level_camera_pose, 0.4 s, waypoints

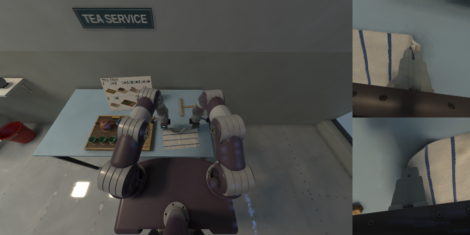R 147 865 462, 1 100 0, 1 0 -100, 2. L -90 867 455, 0 100 -2, -1 2 100, 2. Base. Head 0 57. Camera 916, 0 84 54, 100 0 0
R537716366501600500501500400002 L477717364500600498499502600002 B500500500 E500500

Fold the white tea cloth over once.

R537722383501600501501501400001 L477723382500600499500501600003
